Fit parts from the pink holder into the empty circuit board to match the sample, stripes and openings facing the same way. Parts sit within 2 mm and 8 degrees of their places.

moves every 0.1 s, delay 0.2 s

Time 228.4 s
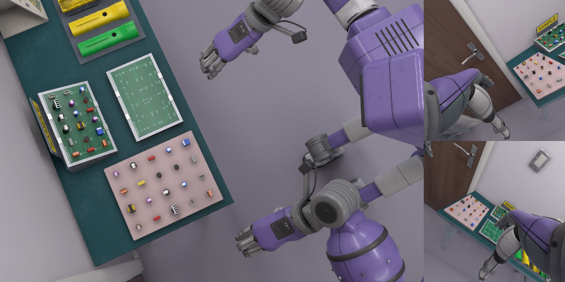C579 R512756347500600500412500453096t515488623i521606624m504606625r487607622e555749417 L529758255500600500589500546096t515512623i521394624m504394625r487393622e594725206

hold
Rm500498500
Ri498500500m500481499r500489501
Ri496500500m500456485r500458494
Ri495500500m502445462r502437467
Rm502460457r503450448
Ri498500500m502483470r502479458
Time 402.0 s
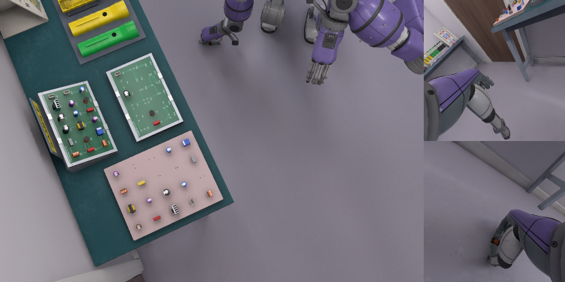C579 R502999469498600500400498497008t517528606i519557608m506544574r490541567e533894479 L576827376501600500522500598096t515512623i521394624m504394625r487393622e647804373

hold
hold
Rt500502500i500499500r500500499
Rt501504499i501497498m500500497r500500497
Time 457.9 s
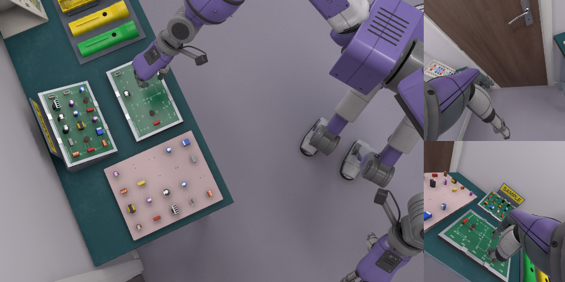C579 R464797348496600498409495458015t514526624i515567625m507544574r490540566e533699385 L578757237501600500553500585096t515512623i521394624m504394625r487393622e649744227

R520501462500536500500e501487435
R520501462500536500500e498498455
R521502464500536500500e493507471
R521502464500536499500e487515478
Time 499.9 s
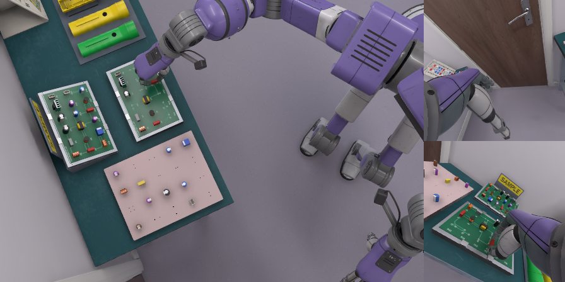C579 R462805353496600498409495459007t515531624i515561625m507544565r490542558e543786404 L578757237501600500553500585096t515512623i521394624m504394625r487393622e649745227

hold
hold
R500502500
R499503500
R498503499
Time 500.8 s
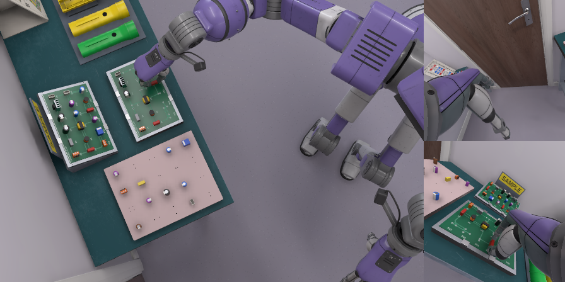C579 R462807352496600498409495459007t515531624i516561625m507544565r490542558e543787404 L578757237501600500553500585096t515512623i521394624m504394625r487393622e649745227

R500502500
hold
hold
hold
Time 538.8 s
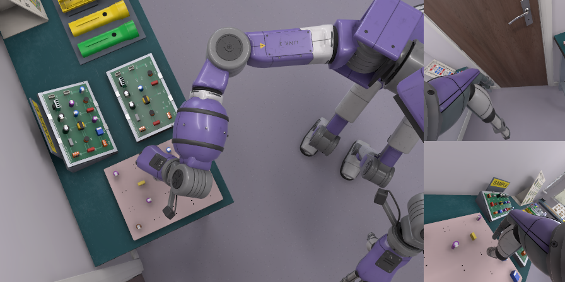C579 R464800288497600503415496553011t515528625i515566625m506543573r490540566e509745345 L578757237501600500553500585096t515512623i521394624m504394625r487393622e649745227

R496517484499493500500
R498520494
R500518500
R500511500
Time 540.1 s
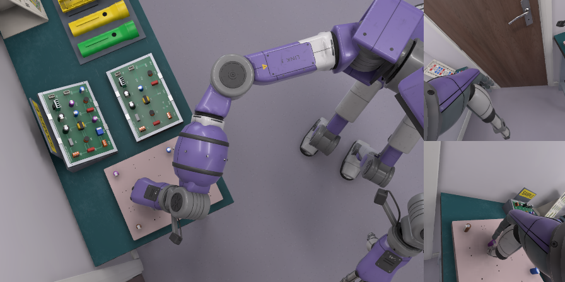C579 R461809273496600501406496534008t515531625i515564625m506543574r490540566e511748335 L578757237501600500553500585096t515512623i521394624m504394625r487393622e649744227

Rt500505500i501496500
Rt500505500i501495500
Rt500503499i500497499
Rt500504498i500496498m500500498r500500497
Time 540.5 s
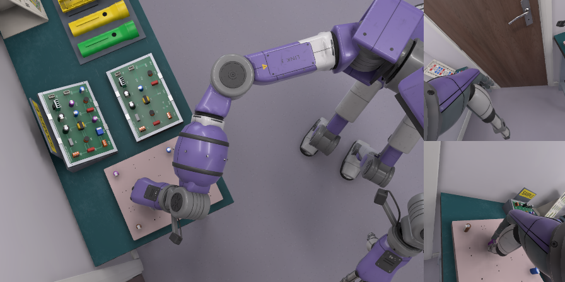C579 R461809273496600501406496534002t515536625i516560626m506544574r490540566e511748335 L578757237501600500553500585096t515512623i521394624m504394625r487393622e649744227

R500501500m500500497
R500502500t501505498m500500497r500500497
R500499500m500500497r500500497
R500493500
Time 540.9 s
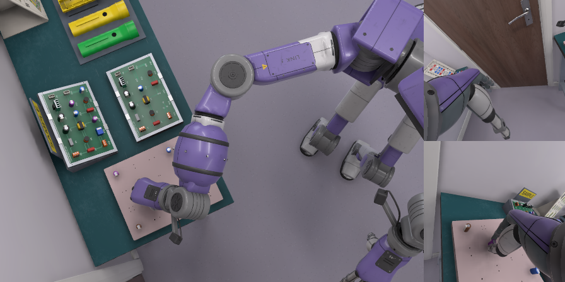C579 R461809273496600501406496534001t515536624i516560625m506544572r490540564e511748335 L578757237501600500553500585096t515512623i521394624m504394625r487393622e649744227

R500484500
R500475501500499500500m500500498r500501499
R499474508500496500500
R497483517500491500500
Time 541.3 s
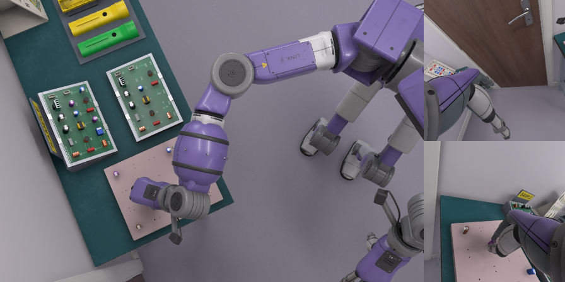C579 R461805273496600501406496534001t515536624i516560625m506544570r490540561e511747335 L578757237501600500553500585096t515512623i521394624m504394625r487393622e649744227

R496493526500486500500e494493540
R496499531500483500500
R496500535500482500500
R495500534500482500500
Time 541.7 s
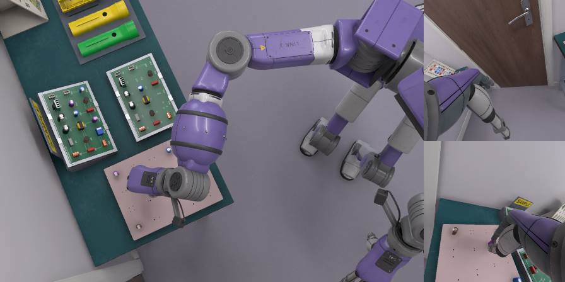C579 R460799281496600501402496519001t515536624i516560625m506544568r490541560e509744346 L578758237501600500553500585096t515512623i521394624m504394625r487393622e649745227

R495500534500481500500
R495500534500481499500
R495500534500482499500
R495500534500482500500
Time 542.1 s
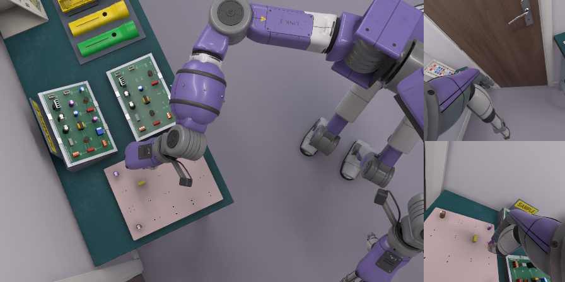C579 R458799296495600500400495491001t515536624i516560625m506544568r490541560e510745367 L578757237501600500553500585096t515512623i521394624m504394625r487393622e649745227

R495500534500481500500
R495500535499481500500
R495500535499482500500
R495500535500482500500
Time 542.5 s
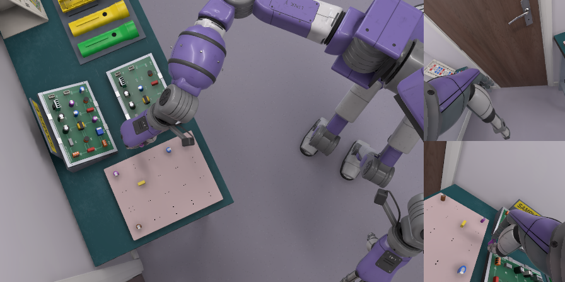C579 R456799312496600498408495462001t515536624i516560625m506544568r490541560e517747389 L578757237501600500553500585096t515512623i521394624m504394625r487393622e649745227

R495500534500481499500
R494500535500481499500
R494500535500481500500
R495500534500481500500e511506514 Le500501500
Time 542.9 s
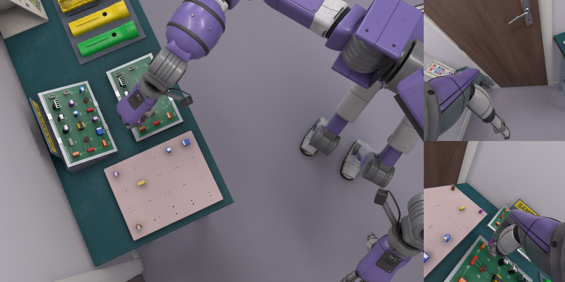C579 R454799324497600497419496441001t515536624i516560625m506544568r490541560e522748397 L578757237501600500553500585096t515512623i521394624m504394625r487393622e649745227

R496500534500481500500
R495501534501481500500
R495501535501481500500
R495500534500481500500
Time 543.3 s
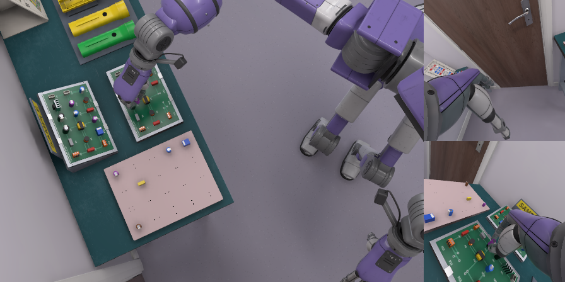C579 R452799339497600496438495422001t515536624i516560625m506544568r490541560e527750403 L578757237500600500553500585096t515512623i521394624m504394625r487393622e649745227

R496501530500483500500
R496504522500487500500
R498508513501492500500
R499513506501496500500
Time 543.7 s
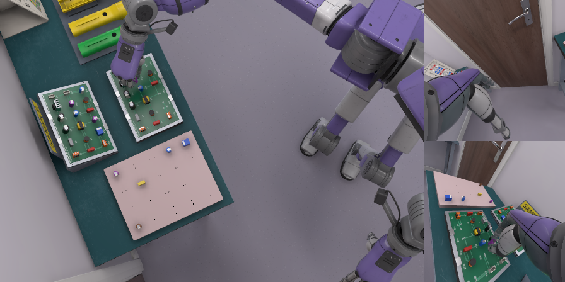C579 R450799353498600495460495409001t515536624i516560625m506544568r490541560e527751404 L578757237501600500553500585096t515512623i521394624m504394625r487393622e649745227

R500514502
R500511501
R500506500
hold
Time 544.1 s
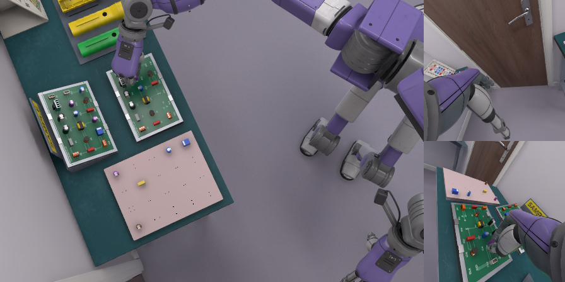C579 R450804355499600496465496407001t515536624i516560625m506544568r490541560e526751402 L578757237501600500553500585096t515512623i521394624m504394625r487393622e649745227

R500501499
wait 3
R500501501
R500502502
R500502502
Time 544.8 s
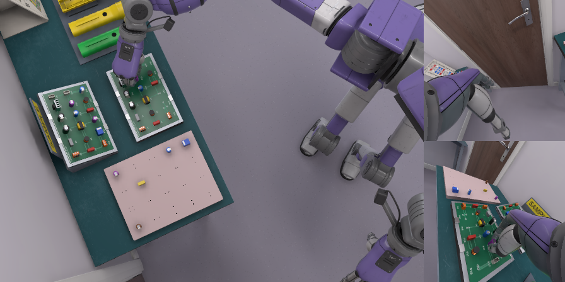C579 R450805355499600496465496407001t515536624i516560625m506544568r490541560e526751402 L578757237501600500553500585096t515512623i521394624m504394625r487393622e649745227

R500502501
R500502499
hold
R500500500
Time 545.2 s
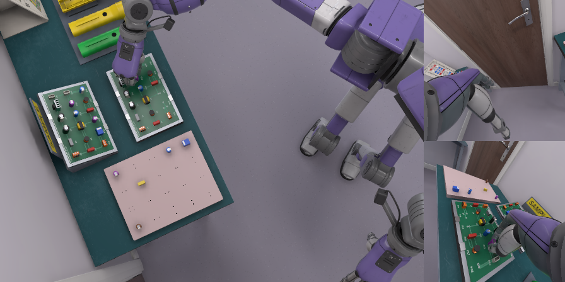C579 R450806355499600496465496407001t515536624i516560625m506544568r490541560e526751402 L578757237501600500553500585096t515512623i521394624m504394625r487393622e649745227

R501500502
R501501502
R500502500
hold
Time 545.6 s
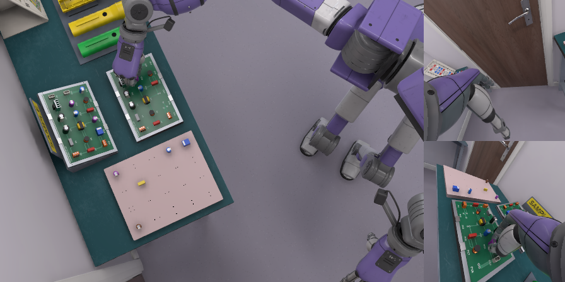C579 R450806355499600496465496407001t515536624i516560625m506544568r490541560e526751402 L578757237501600500553500585096t515512623i521394624m504394625r487393622e649745227

hold
hold
R500500500
hold
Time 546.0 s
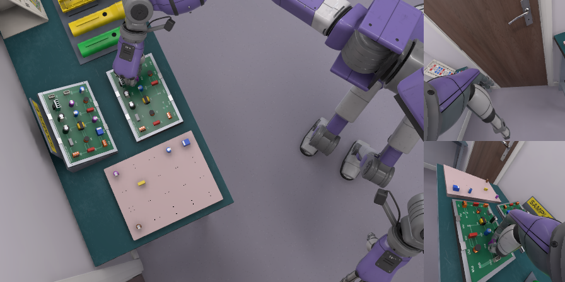C579 R450807355499600496465496407001t515536624i516560625m506544568r490541560e526751402 L578757237501600500553500585096t515512623i521394624m504394625r487393622e649745227

hold
R500501500t500502500i500498500
Rt499500500i500499500
Rt500499500i500501500
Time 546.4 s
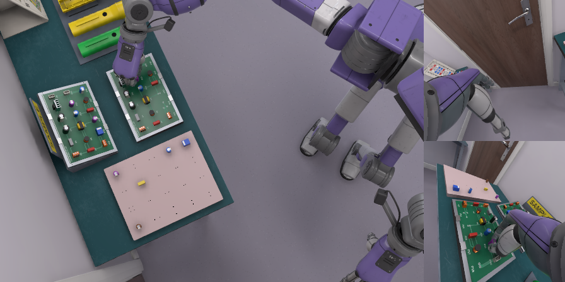C579 R450807355499600496465496407001t515536624i516560625m506544568r490541560e526751402 L578757237501600500553500585096t515512623i521394624m504394625r487393622e649745227

Rt500498500i500502500
Rt501498500i500503500
Rt501497500i500503500
R500497500t500495500i499503500m500500502r500499502
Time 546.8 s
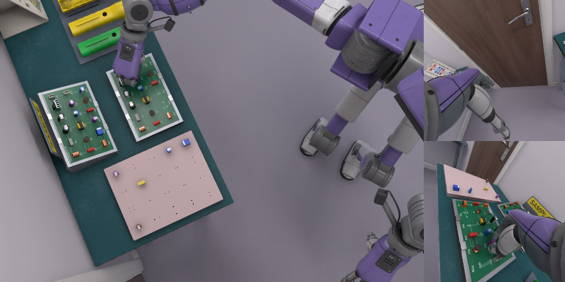C579 R450807355499600496465496407003t515535624i516561625m506544568r490541560e526751402 L578757237501600500553500585096t515512623i521394624m504394625r487393622e649745227

R500493500t500495500m500499503r500499504
R501486499m500499504r500499504
R504482495500498500500t500498500i500501500r500500503
R513485484500492500500m500500502
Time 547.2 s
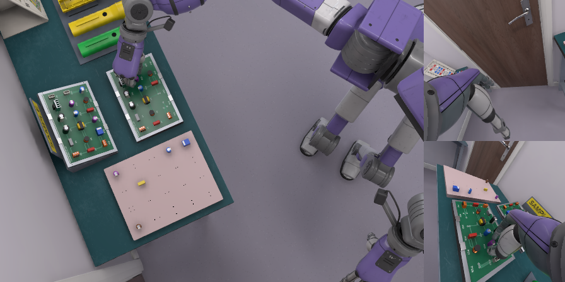C579 R450806355498600496465496407010t515530624i515565625m506544570r490540562e526751402 L578757237501600500553500585096t515512623i521394624m504394625r487393622e649745227

R523492471500485500500m500501502r500500501e498501498
R531497459500478500500e497502495
R537499452500474500500e493500491
R540500450500473499500
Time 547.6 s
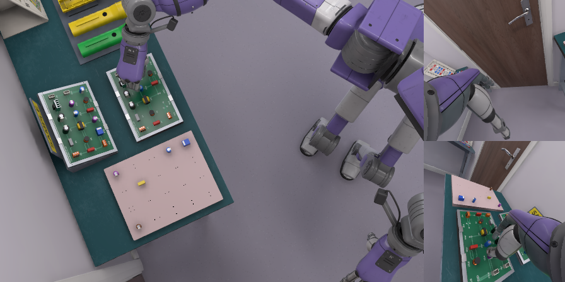C579 R455800349499600496475496403012t515528624i515566625m506543573r490540565e526751403 L578757237501600500553500585096t515512623i521394624m504394625r487393622e649745227

R541500449500473499500
R540501449499473499500
R537501452499475499500
R529505464500481499500
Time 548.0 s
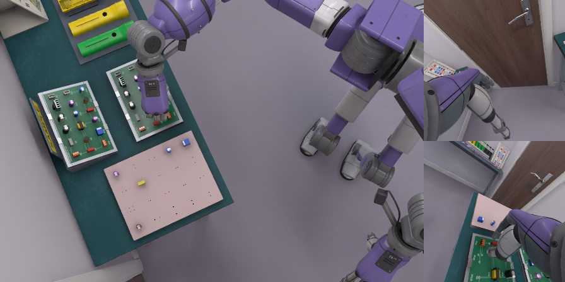C579 R471800328500600496513496401012t515528624i515566625m506544574r490540566e522749398 L578757237501600500553500585096t515512623i521394624m504394625r487393622e649745227

R519510477500487500500
R509517489
R502521496
R500518500
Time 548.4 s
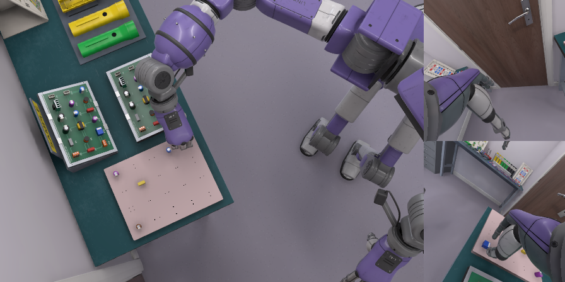C579 R484803312502600496542496409012t515528624i515566625m506544574r490540566e517747389 L578757237501600500553500585096t515512623i521394624m504394625r487393622e649745227

R500511500
R500505500
R500503500
hold
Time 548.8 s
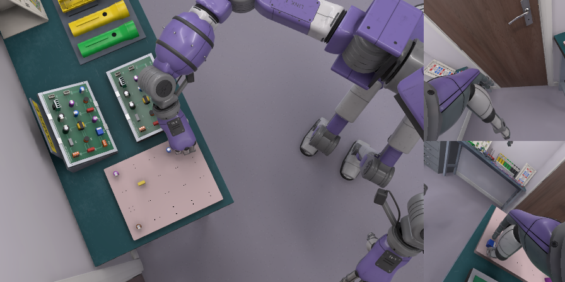C579 R484809312502600496542496409012t515528624i515566625m506544574r490540566e517748388 L578757237501600500553500585096t515512623i521394624m504394625r487393622e649745227

R500500500500499500500
hold
hold
Rt500503500i500497500
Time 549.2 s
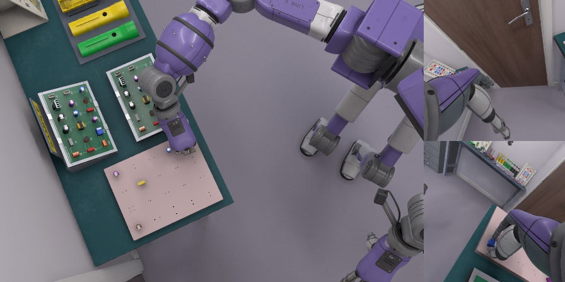C579 R484810312502600496543496410012t515528624i515566625m506544574r490540566e517748388 L578757237501600500553500585096t515512623i521394624m504394625r487393622e649745227

Rt500505500i500495500
Rt500505500i500495500
Rt500505500i501494500
Rt500505500i501495500
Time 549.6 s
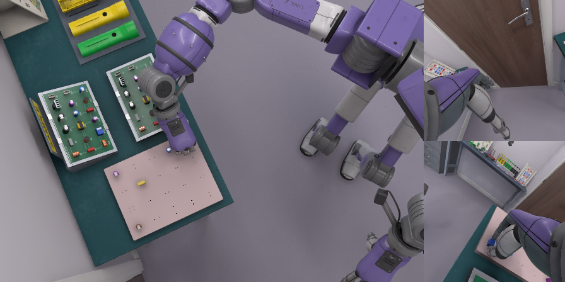C579 R484810312502600496543496410007t515531624i515563626m506544574r490540566e516748388 L578757237501600500553500585096t515512623i521394624m504394625r487393622e649745227

Rt500501499i500498499
Rt500506498i500494498m500500499r500500499
Rt500507497i501493497m500500497r500500497
Rt500508498i501493498
R500501500t501507498m500500497r500500497
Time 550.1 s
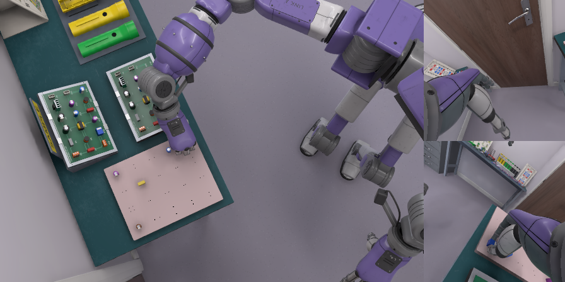C579 R484810312502600496543496410004t515533624i516560625m506544574r490540565e516748388 L578757237501600500553500585096t515512623i521394624m504394625r487393622e649745227

Rm500500497r500500497
R500496500m500500497
R500488500m500500497r500500497
R499478501500502500500
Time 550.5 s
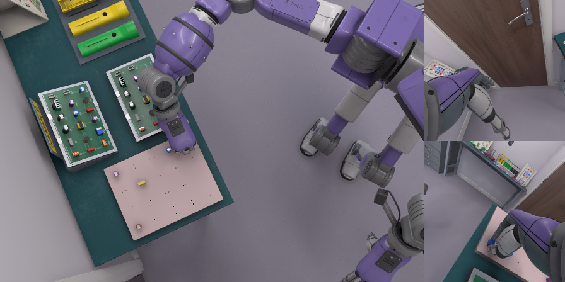C579 R484809312502600496543496410003t515534624i516559625m506544569r490540560e516748388 L578757237501600500553500585096t515512623i521394624m504394625r487393622e649745227

R499472502500504500500m500500497r500501498
R496479507500512500500
R494490511500519500500
R492498515500525499500m500500498r499501499e515508523
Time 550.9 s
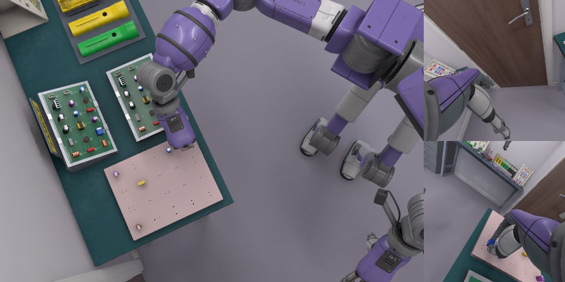C579 R484800312501600496539496408003t515534624i516560625m507544566r490541558e517747390 L578757237501600500553500585096t515512623i521394624m504394625r487393622e649745227

R491500516500528500500e517509524
R490500516500529500500e517508523
R491500516500528500500e517506521
R491500517500529500500
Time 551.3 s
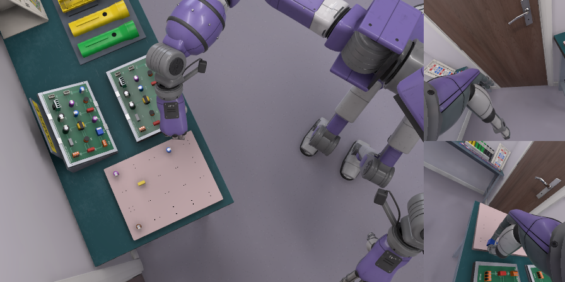C579 R480799318500600496503496400003t515534624i516560625m507545564r490542557e523750399 L578757237501600500553500585096t515512623i521394624m504394625r487393622e649745227

R491499516499529500500
R491500517500529500500
R491500516500529500500
R491500516500529500500e510501509
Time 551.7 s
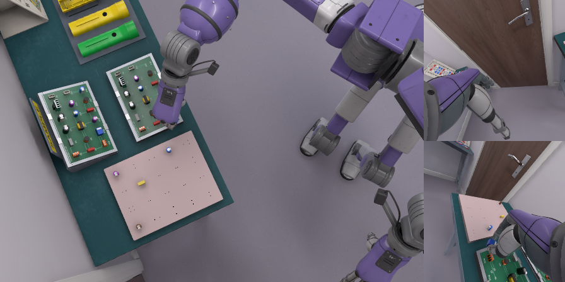C579 R476799325499600496461495408003t515534624i516560625m507544564r489542557e530751407 L578757237501600500553500585096t515512623i521394624m504394625r487393622e649745227

R490500516500529500500e508502507
R490500516500529500500e506500506
R491500516500528500500e504499503
R493502513500524500500e501502500
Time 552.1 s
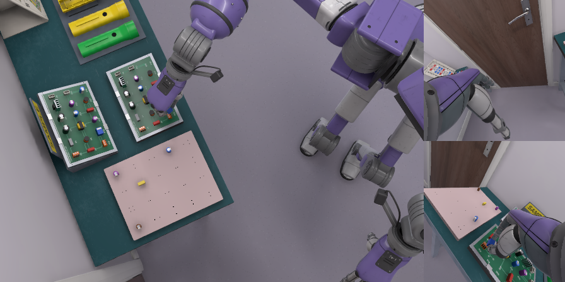C579 R472799332497600497427496432003t515534624i516560625m507544564r489542557e534751411 L578757237501600500553500585096t515512623i521394624m504394625r487393622e649745227

R494505510500518500500
R497511505500510500500
R499515502501504500500
R500513500
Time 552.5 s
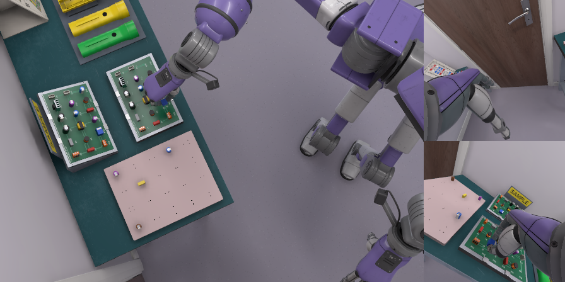C579 R469801338496600498410496458003t515534624i516560625m507544564r489542557e535752412 L578757237501600500553500585096t515512623i521394624m504394625r487393622e649745227

R500509500
R500504500
R500502500
hold
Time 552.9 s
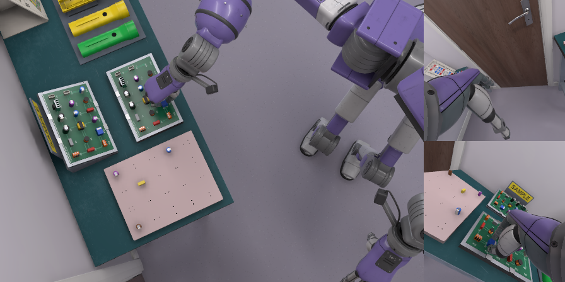C579 R469805338496600498409496459003t515534624i516560625m507544564r489542557e535751412 L578757237501600500553500585096t515512623i521394624m504394625r487393622e649745227

hold
hold
R500502500
R500504500
R499503500
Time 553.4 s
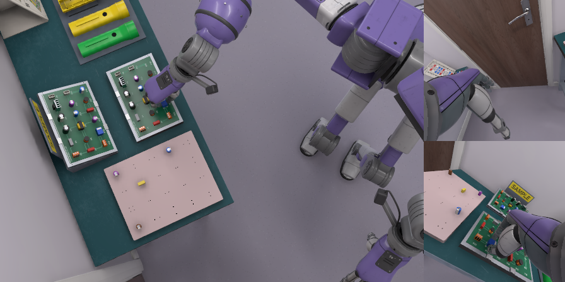C579 R469806338496600498409496459003t515534624i516560625m507544564r489542557e535751411 L578757237501600500553500585096t515512623i521394624m504394625r487393622e649745227

hold
R500500500
R502500500
R501501500
